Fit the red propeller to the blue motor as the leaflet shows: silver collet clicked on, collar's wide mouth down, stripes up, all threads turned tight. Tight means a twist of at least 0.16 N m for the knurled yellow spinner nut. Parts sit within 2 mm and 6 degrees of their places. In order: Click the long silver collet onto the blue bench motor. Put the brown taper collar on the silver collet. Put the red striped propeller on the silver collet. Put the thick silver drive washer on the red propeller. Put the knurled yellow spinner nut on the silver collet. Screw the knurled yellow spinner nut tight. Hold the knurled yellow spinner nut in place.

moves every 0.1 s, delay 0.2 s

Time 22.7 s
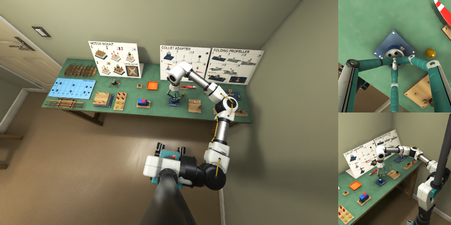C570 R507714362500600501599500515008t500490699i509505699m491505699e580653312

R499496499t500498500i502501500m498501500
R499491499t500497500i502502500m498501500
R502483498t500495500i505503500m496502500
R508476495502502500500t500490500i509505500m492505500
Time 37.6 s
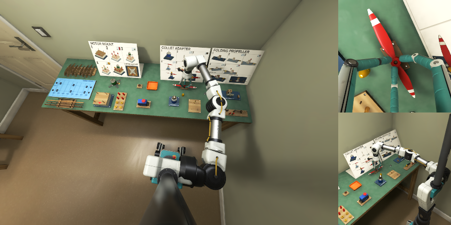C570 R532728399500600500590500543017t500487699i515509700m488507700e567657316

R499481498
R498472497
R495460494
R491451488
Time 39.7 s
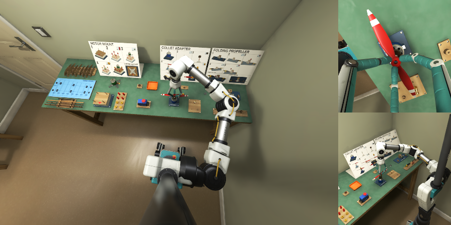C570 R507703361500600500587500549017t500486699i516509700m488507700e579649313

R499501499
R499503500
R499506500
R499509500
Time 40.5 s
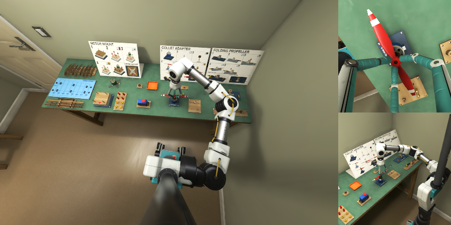C570 R507707361500600500587500549017t500487699i515509700m488507700e579650313

hold
hold
hold
hold
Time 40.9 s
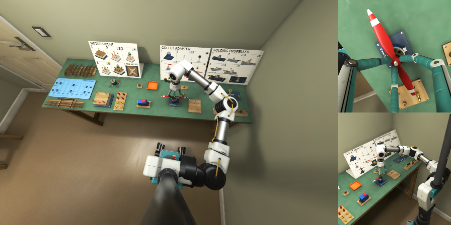C570 R507711361500600500587500549017t500487699i515509700m488507700e580653312

hold
R499500500
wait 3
Rt500503500i495497499m504498499
Rt500501500i500500501m501500500
Rt500499500i501501500m499501500
Rt500498500i501501500m499501500
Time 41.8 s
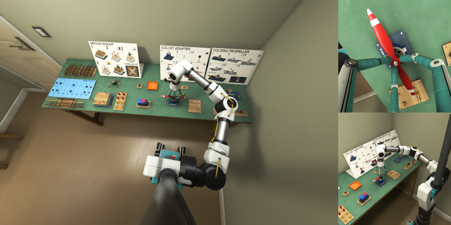C570 R507711361500600500587500549018t500486700i515509700m488507700e580653313

Rt500498499i501501499m498501499
Rt500497500i502501500m497502500
Rt500490500i506503500m491505500
Rt500491500i505502500m493504500
Rt500495500i502501500
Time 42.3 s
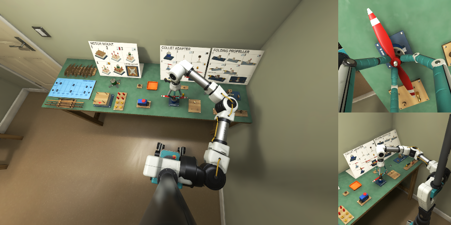C570 R507711361500600500587500549022t500484699i517510700m486508699e580653312

hold
R499497499
R499492499501499500500
R504486500502499500500t500498500i501501500m499501500
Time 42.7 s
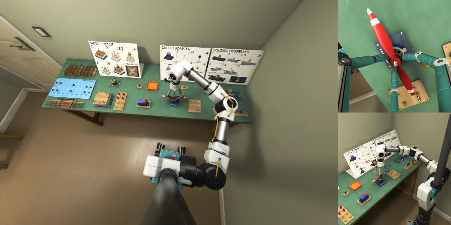C570 R507711361500600500587500549037t500475700i521512700m478512699e580653312

R513480501503498499500
R527479503505496498500m499501500
R542481506508494497500
R555485508511492497500
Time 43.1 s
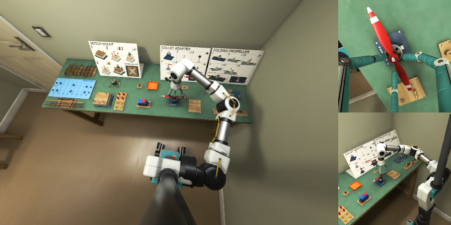C570 R510707362500600502586499551039t500474700i522513700m478513699e581651312

R562490509513491496500
R565496510513490495500
R565503510513490494500
R564512509513490494500
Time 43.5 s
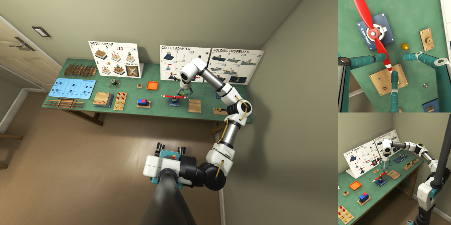C570 R528703366503599515581489558040t500473700i522513700m477513699e594648305

R562521509513491494500
R561527508513491494500
R559531508513491493500
R558532509513491493500
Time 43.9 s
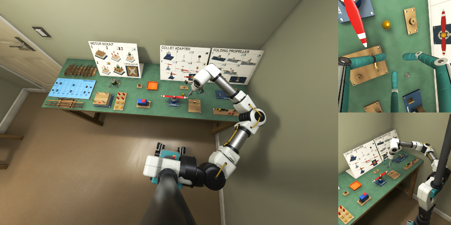C570 R550707371507595530573474564040t500473700i522513700m477513699e610650294

R557532508513491492500
R551528508511492493500
R542524505509494494500
R529516504506496496500
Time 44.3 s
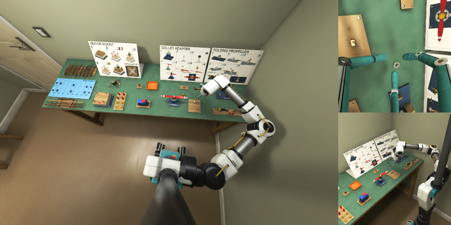C570 R570718375510589545563459566040t500473700i522513700m477513699e622655280

R515508502504498498500
R505502500502499499500
hold
hold
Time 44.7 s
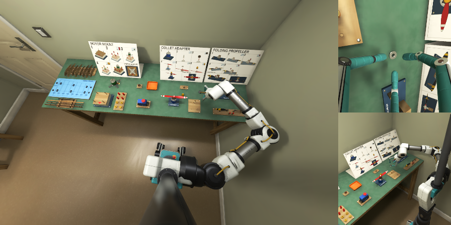C570 R579723377512585551558452566040t500473700i522513700m477513699e627659272

R499499501498500500500
R499500503495500501500
R500501507489500502500
R501503509485500503500
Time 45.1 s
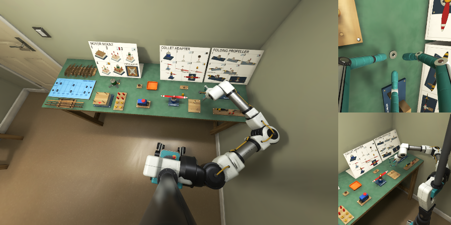C570 R580723377512585551558453566040t500473700i522513700m477513699e628659271

R501503512481500504500
R501505512479500505500
R501504513478500505500
R502505513478500505500
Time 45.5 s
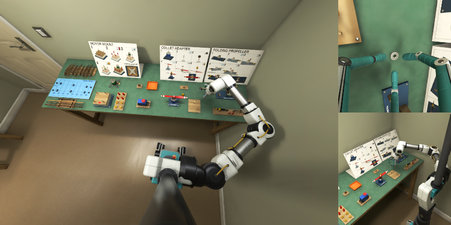C570 R580725380508593535560467573040t500473700i522513700m477513699e623658278

R501507512480500505500
R501510510482500504500
R500513507487500503500
R500514504492500502500
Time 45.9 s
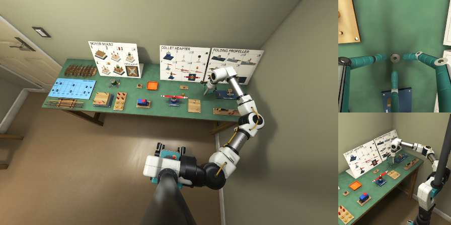C570 R581728382502599510561490579040t500473700i522513700m477513699e613658290

R500512502496500501500
R500508500
hold
hold
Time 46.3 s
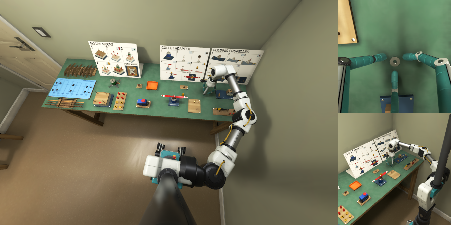C570 R581732383499600500561500579040t500473700i522513700m477513699e606660297

R499500499i501500500
Rt500503500i497498500m502499500
Rt500505500i495497500m504498500
Rt500505500m504498500
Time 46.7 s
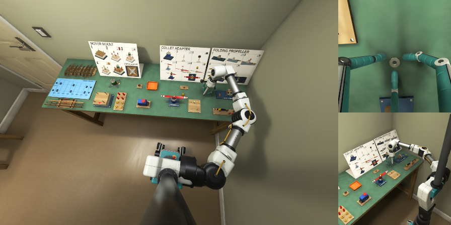C570 R581734384499600500561500579040t500473700i522513700m477513699e605660297

Rt500505500i495497500m504498500
Rt500505500i495497500m504498500
Rt500505500m504498500
Rt500505500i495497500m504497500
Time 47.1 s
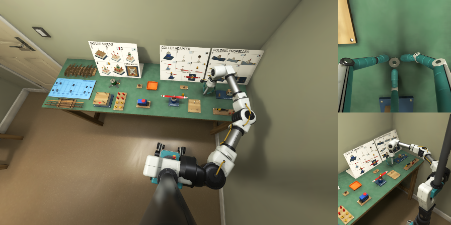C570 R581734384499600500561500579028t500480700i517510700m482511699e606660297

Rt500505500i495497500m504497500
Rt500505500m504497500
Rt500503499i496497499m503498499
Rt500507497i491494496m509495496
hold
